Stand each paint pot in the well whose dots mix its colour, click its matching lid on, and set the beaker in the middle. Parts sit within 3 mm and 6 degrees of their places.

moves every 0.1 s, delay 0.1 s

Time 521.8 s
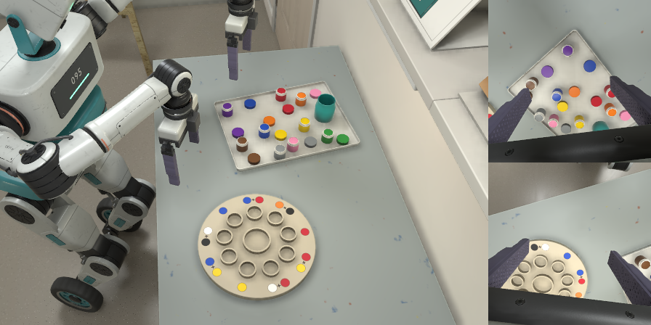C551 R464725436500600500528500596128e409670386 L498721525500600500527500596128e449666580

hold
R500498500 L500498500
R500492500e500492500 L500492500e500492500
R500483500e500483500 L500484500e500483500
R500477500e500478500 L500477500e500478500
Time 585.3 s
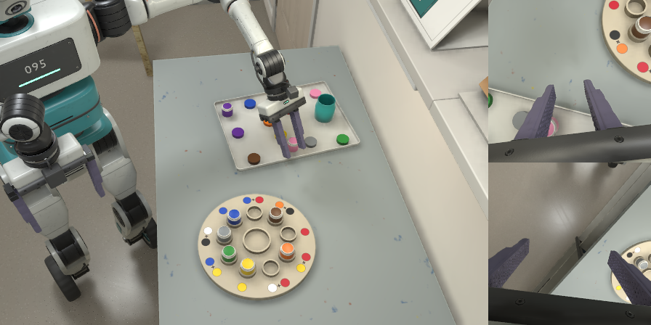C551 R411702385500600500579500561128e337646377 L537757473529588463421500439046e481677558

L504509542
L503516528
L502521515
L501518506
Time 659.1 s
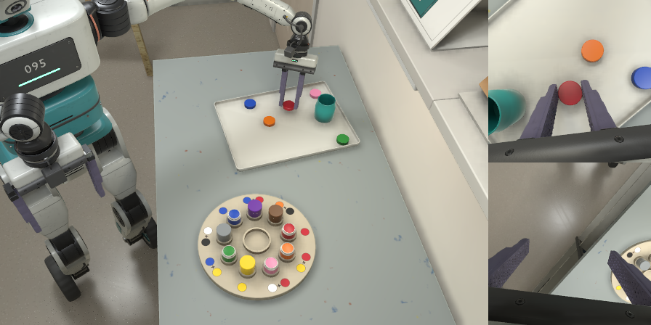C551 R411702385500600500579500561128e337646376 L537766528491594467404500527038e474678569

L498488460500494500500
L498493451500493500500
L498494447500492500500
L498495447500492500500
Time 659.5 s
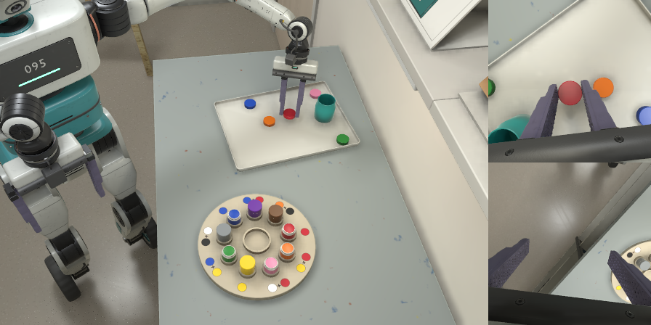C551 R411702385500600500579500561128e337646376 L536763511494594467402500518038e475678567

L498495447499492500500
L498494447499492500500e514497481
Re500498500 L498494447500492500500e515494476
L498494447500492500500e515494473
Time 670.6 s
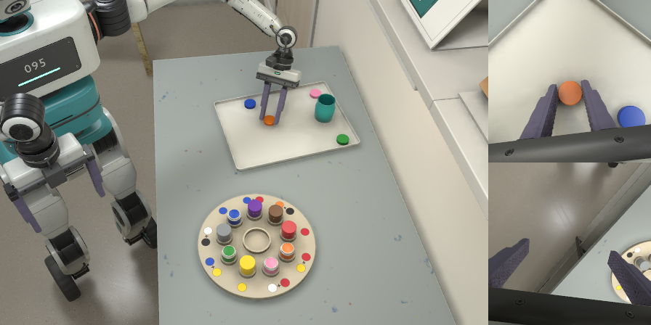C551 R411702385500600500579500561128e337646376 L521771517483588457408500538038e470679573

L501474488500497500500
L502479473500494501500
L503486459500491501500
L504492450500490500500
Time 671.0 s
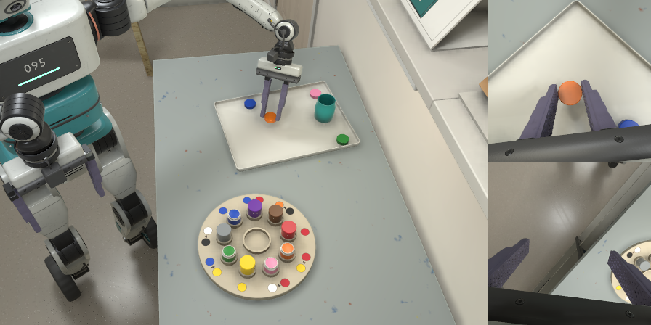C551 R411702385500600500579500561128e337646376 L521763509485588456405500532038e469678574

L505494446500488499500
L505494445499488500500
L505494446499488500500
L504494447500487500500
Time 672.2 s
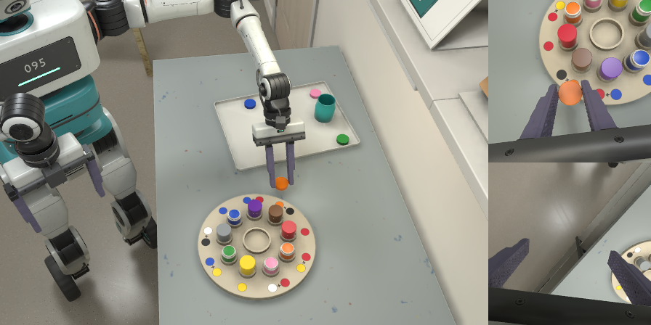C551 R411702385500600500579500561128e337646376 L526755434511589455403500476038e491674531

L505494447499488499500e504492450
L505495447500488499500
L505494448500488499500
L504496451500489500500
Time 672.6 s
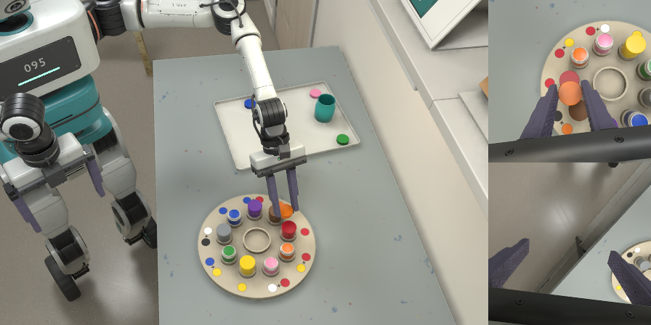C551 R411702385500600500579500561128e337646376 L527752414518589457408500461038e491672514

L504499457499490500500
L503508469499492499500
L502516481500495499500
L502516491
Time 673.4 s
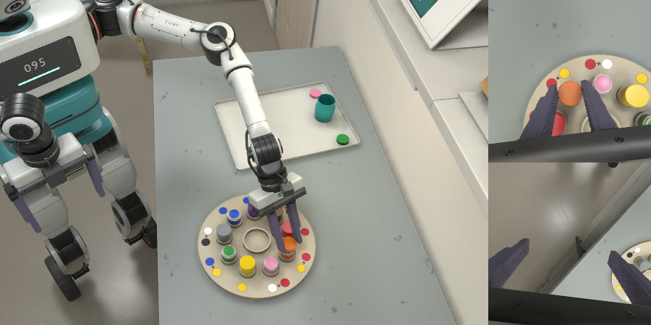C551 R411702385500600500579500561128e337646376 L529758396525588460415500448038e485677489

hold
L500503501
L500506501
L500508501
L500509500
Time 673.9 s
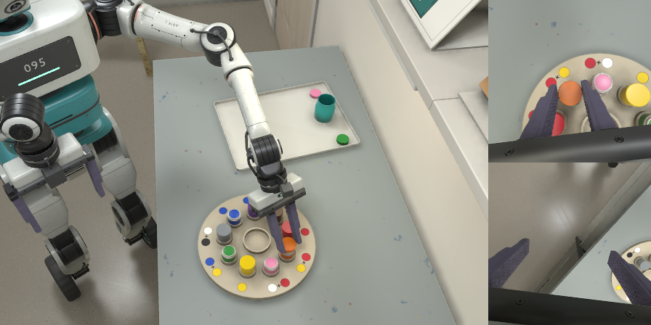C551 R411702385500600500579500561128e337646376 L529760396525588460415500448038e485678489

L500507500
L500505499499500500510
L500503500500500500507
hold
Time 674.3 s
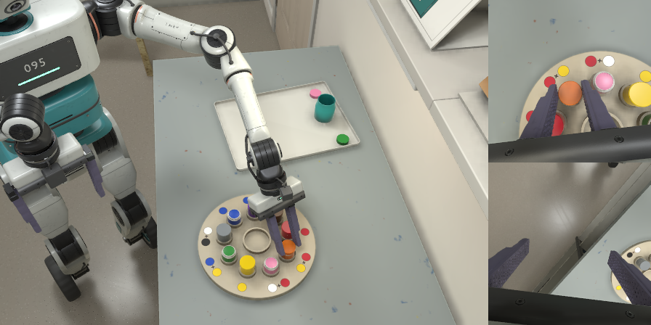C551 R411702385500600500579500561128e337646376 L529763396524588460415500448038e485679489

hold
hold
hold
hold
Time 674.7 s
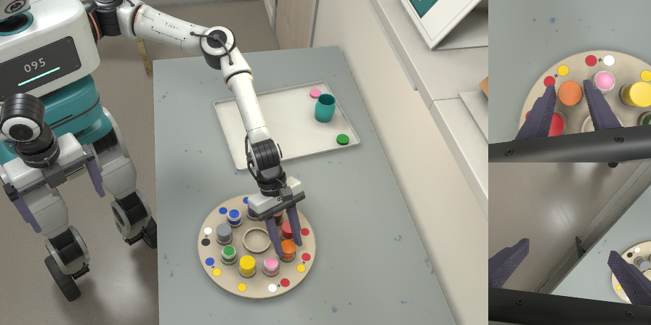C551 R411702385500600500579500561128e337646376 L529763396524588460415500448045e485680489

hold
L501496499
L501492498
L501492498
L501494499
hold
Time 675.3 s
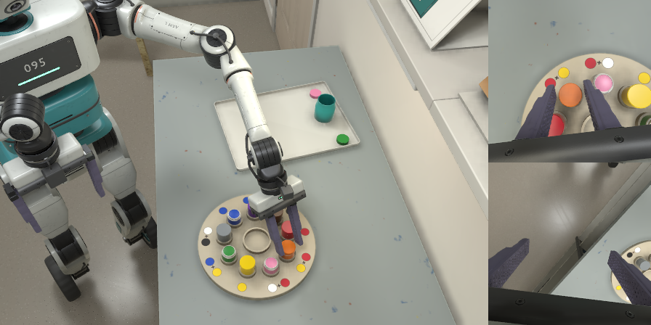C551 R411702385500600500579500561128e337646376 L529760395524588460415500448045e485679489

hold
L500500500500500500468
hold
hold
hold
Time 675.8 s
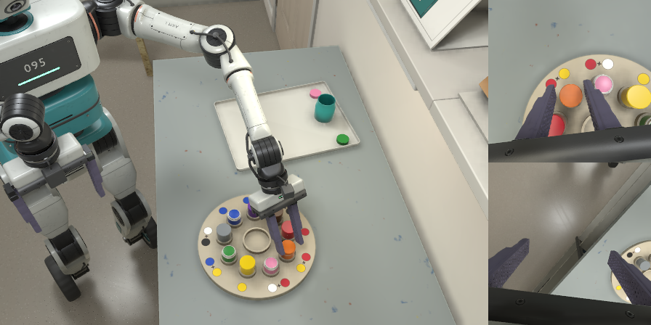C551 R411702385500600500579500561128e337646376 L529760395524588460415500448045e485678488

hold
hold
hold
L500503500
L500506500
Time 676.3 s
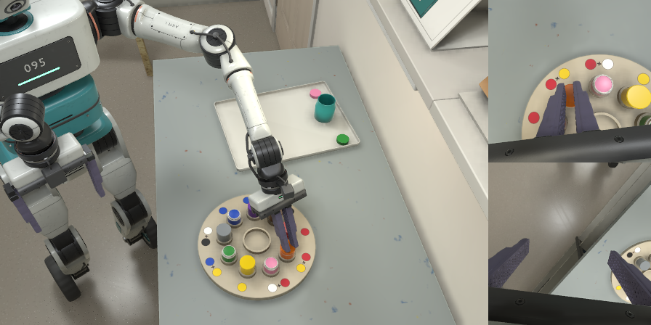C551 R411702385500600500579500561128e337646376 L529760395524588460415500448013e485678488

L500508500
L500510501
L500515501
L499518501
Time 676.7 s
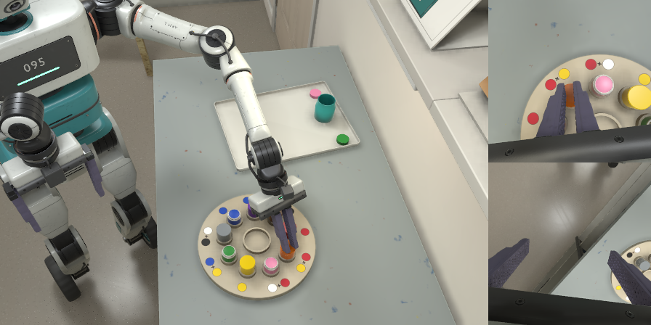C551 R410702385500600500579500561128e337646376 L529761395525588460415500448013e485679488

L499520502
L499521502
L499522502
L499522502502500501500
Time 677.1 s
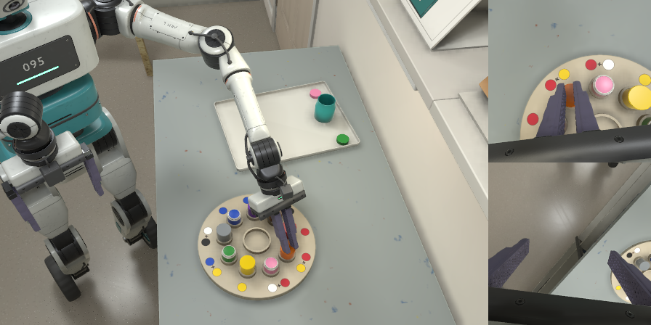C551 R410702386501600500579500561128e337646376 L529761395525587459415500448013e485680488

hold
hold
L499515502
L499508502
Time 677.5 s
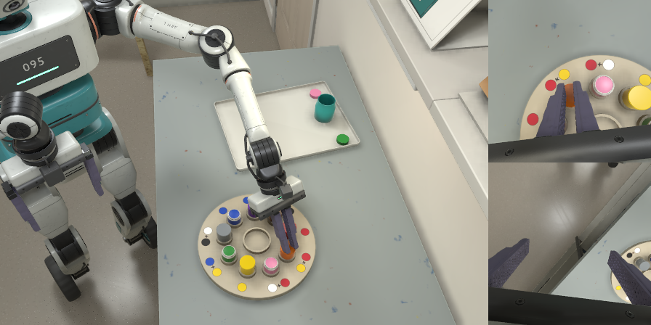C551 R410702386500600500579500561128e337646376 L529761395526587459415500448013e485680489

L500495503
L502483506501500501535
L509478518499499500500
L514485533e510486533
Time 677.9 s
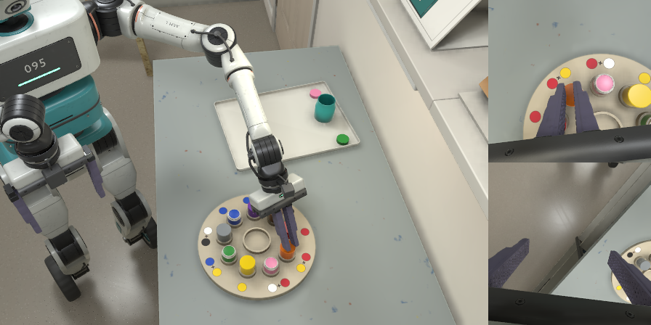C551 R411702385500600500579500561128e337646376 L530758396525588460415500448013e486677490

L520496543499499499500
L522502546499499499500
L522505548499499500500
L522505548498498500500
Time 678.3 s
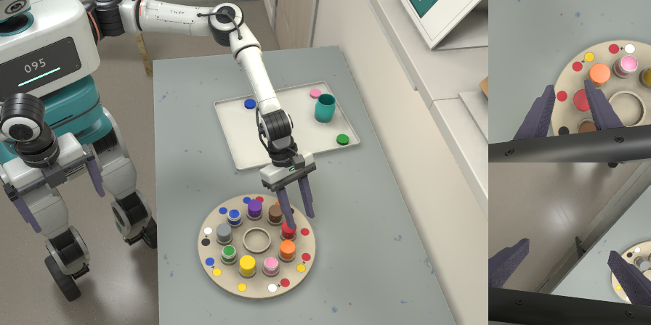C551 R411702385500600500579500561128e337646376 L539755416527587459416501446048e491674511

L522506548498498499500
L522505548
L522505548499499499500
L522505548
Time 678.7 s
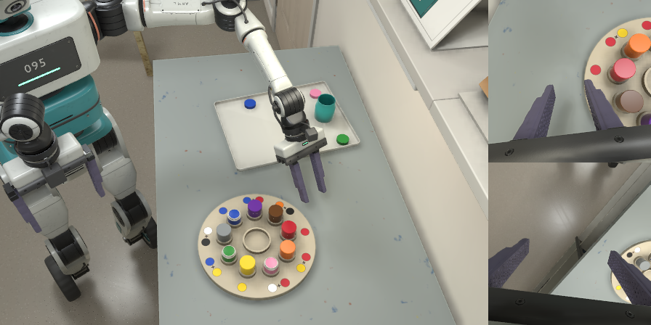C551 R411702385500600500579500561128e337646376 L548757434529586457417500445048e491676524

L523505547499498499500
L523505548499498499500
L522505548499499499500e494501524
L522505548499499499500
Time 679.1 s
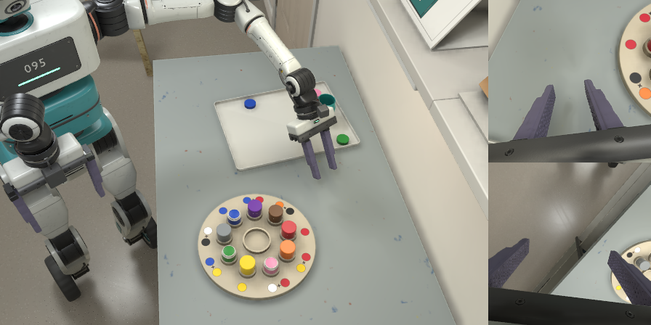C551 R411702385500600500579500561128e337646376 L560759458531585456418500443048e489678540

L523505547499498499500
L522506548499498499500
L522505548498499499500
L522506547499499499500
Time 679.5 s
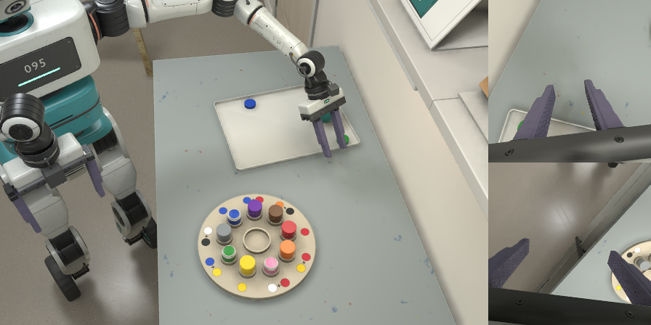C551 R411702385500600500579500561128e337646376 L568761476533583456419500441048e487680545

L521509542499499499500
L517513535499499499500
L511519523
L505523511
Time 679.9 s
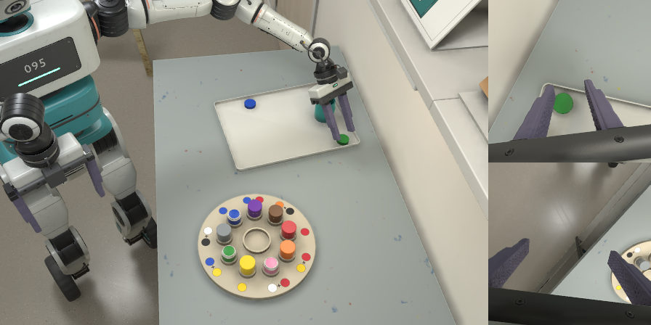C551 R411702385500600500579500561128e337646376 L578765495534582454420500440048e487684546

L502519503
L501511501
L500505500
hold
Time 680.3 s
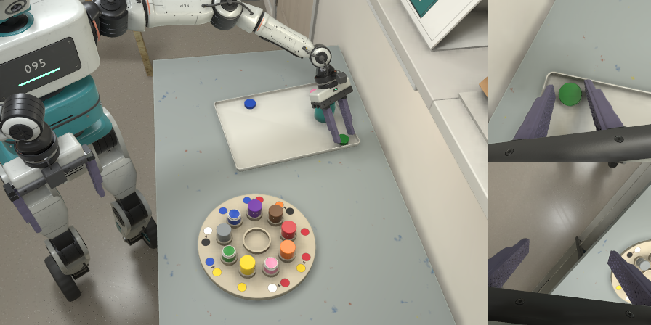C551 R411702385500600500579500561128e337646376 L579773498535582454420500440048e487689542

hold
L500503500
L500505501500499500500
L500504500500499500485
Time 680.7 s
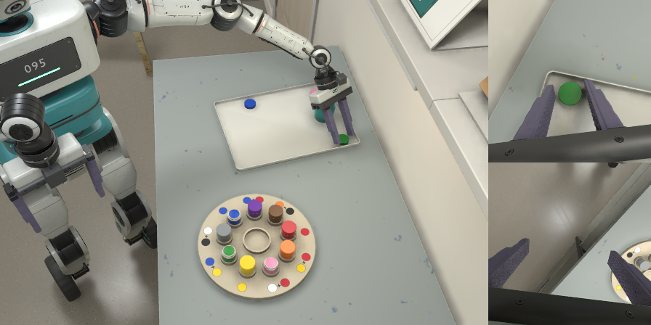C551 R411702385500600500579500561128e337646376 L579774498535582454420500439048e487689542

hold
hold
hold
hold
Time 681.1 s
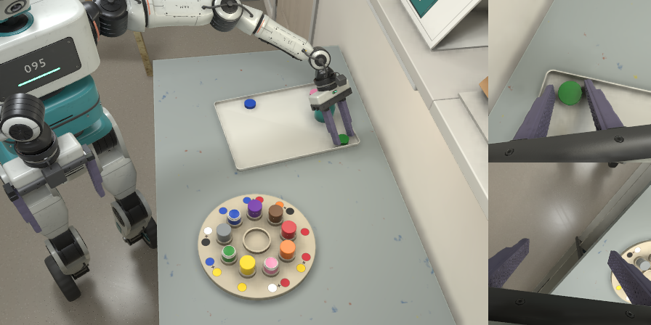C551 R411702385500600500579500561128e337646376 L579774498535582455421500439042e487689541

hold
hold
L500500500500500500493
L500500500500500500504
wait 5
L500493500
L500485500
L497477497
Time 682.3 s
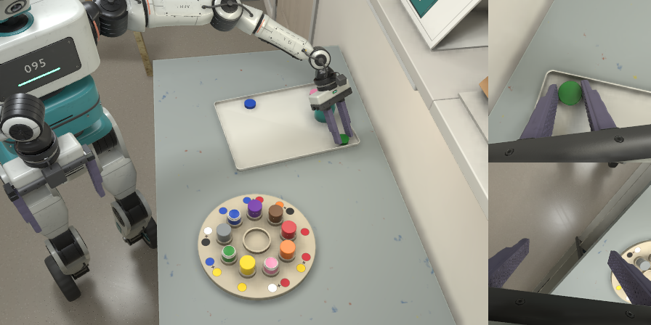C551 R411702385500600500579500561128e337646376 L579773498535582455421500439038e487689542

L493473492
L483477480
L473485468
L468491460
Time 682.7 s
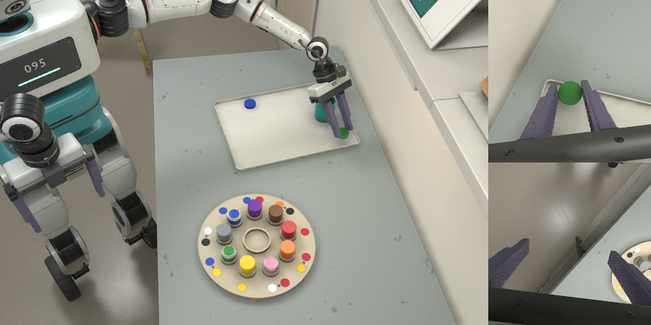C551 R411702385500600500579500561128e337646376 L575763494535582455421500439038e485682549

L466493457
L465494457e501493502
L465495457
L465495456
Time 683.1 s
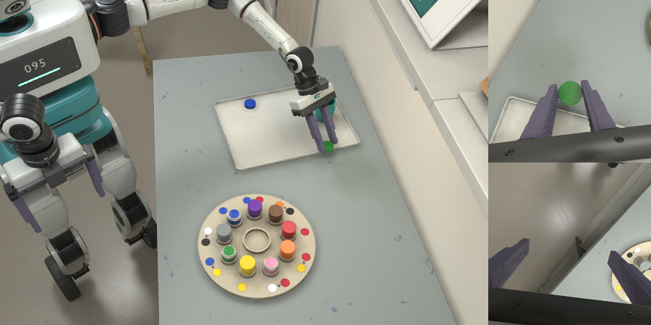C551 R411702385500600500579500561128e337646376 L560759476536582455421501439038e484678553

L465496457
L465494457
L465495457
L466495457e509496478
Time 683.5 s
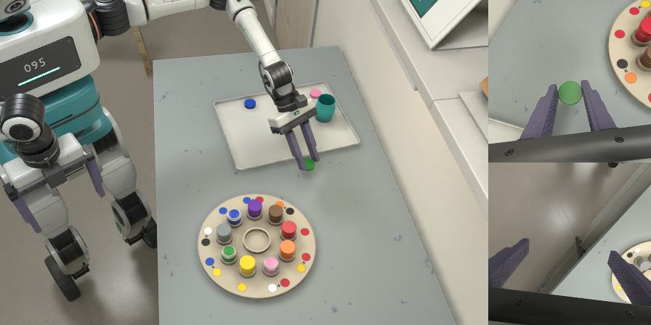C551 R411702385500600500579500561128e337646376 L542757454536582455421501439038e487677547

L465495457e510496474
L465495457e509497472
L466495458e508498469
L466494457e507496467
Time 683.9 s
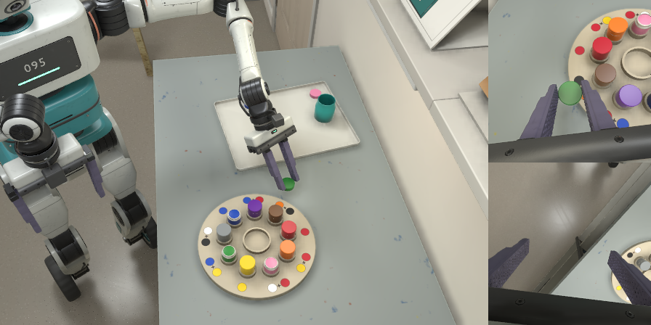C551 R411702385500600500579500561128e337646376 L529755438535582455421500439038e489676538

L465494457
L465495457
L465495458
L466495458
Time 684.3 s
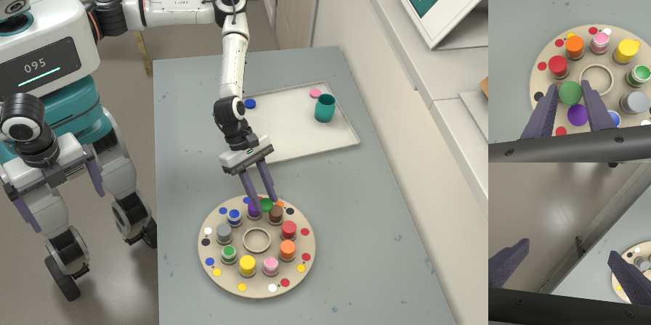C551 R411702385500600500579500561128e337646376 L511752417535582455421500439038e492676517

L466495458e496498455
L468497460e494497457
L471501464500501500500e492501462
L479512475e493506471
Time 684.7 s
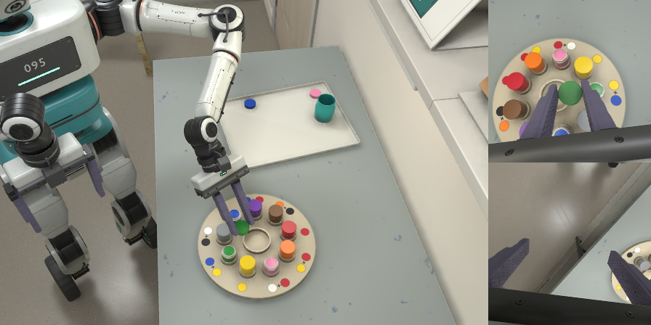C551 R411702385500600500579500561128e337646376 L498750401535582455421500439038e490675502

L489519486
L496517494
L499511499
L500506501
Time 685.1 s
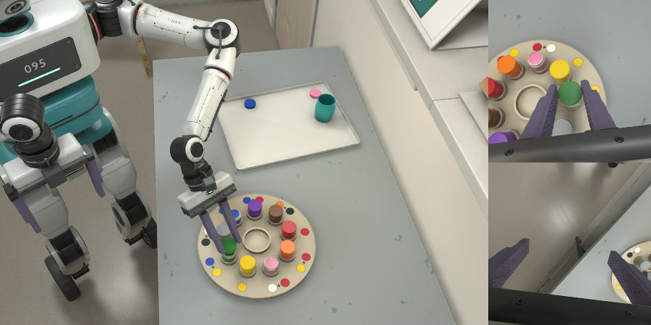C551 R411702385500600500579500561128e337646376 L492757394535582455421500439038e487678493

hold
hold
hold
L500502500
L500505500
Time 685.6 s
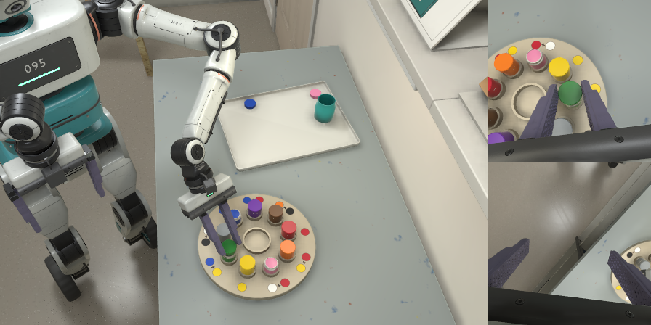C551 R411702385500600500579500561128e337646376 L492758394535582455420500439038e487679493

L500508500
L500509500
L500508500
L500505500500499500510
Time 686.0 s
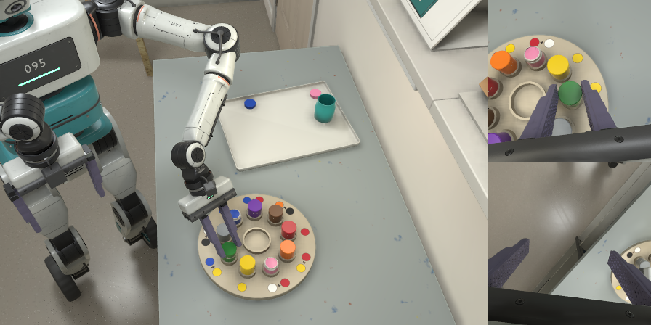C551 R411702385500600500579500561128e337646376 L492762394535582455420500439038e487681493

L500503500500499500507
L500501500500500500500
hold
hold
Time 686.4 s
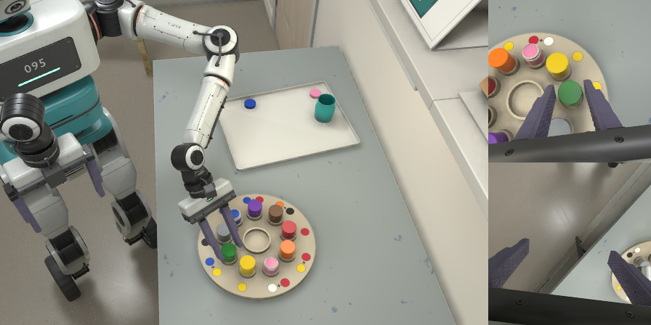C551 R411702385500600500579500561128e337646376 L492763394535582455421500439045e487682493

hold
L501496500
L501492499
L501492498
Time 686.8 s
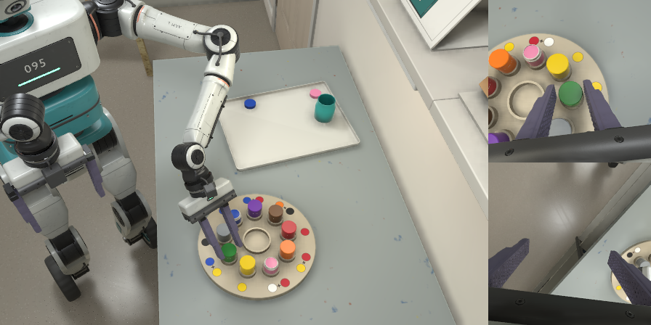C551 R411702385500600500579500561128e337646376 L492762394535582455421500439045e487681493

L501494499
hold
hold
L500500499500500500468
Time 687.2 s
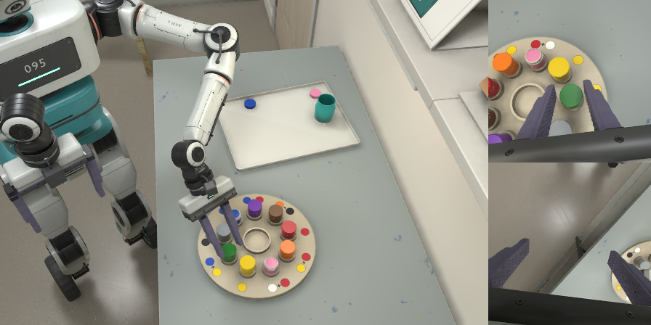C551 R411702385500600500579500561128e337646376 L492760393535582455421500439045e487680493

hold
L500500500
hold
hold
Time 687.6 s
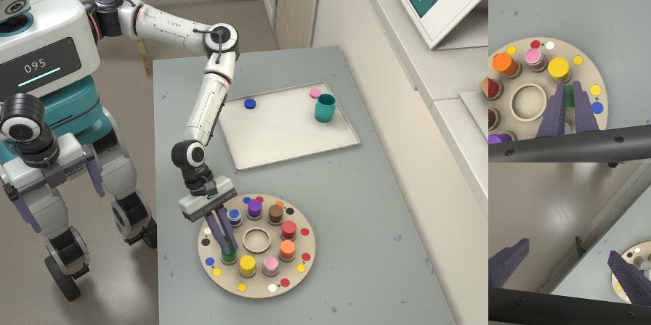C551 R411702385500600500579500561128e337646376 L492760393535582455421500439013e487680493

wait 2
L500502500
L500504500
L500507500
L500509501
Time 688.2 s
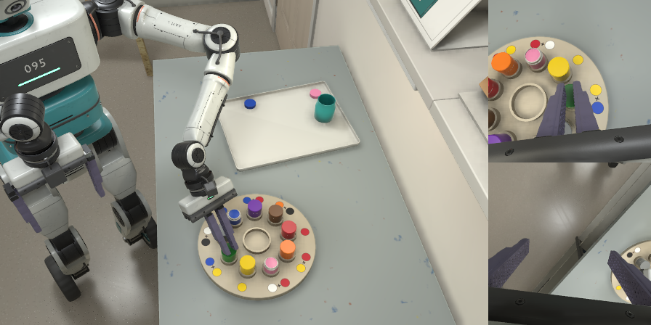C551 R411702385500600500579500561128e337646376 L492760393535582454421500439013e487681493

L500513501
L499517501
L499518501
L500519501
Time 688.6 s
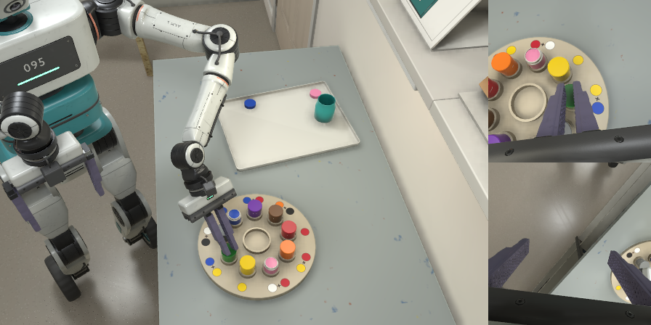C551 R410702386500600500579500561128e337646376 L492761393536581453421500439013e487682493

hold
hold
L500513501
L500505501e500497500
L500492503e501490501
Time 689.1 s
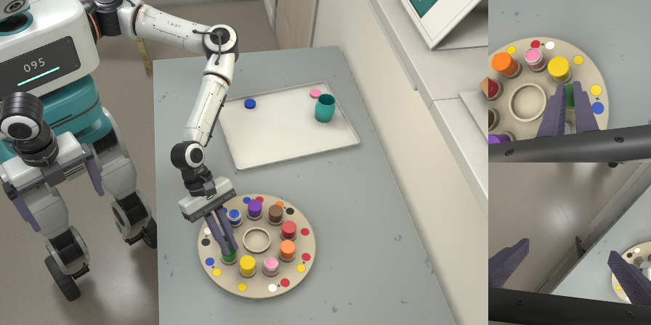C551 R410702385500600500579500561128e337646376 L492761393536581454421500439013e487681493

L500479507502500501535
L501477522503501502500
L502486539505502504500
L504496550506502506500
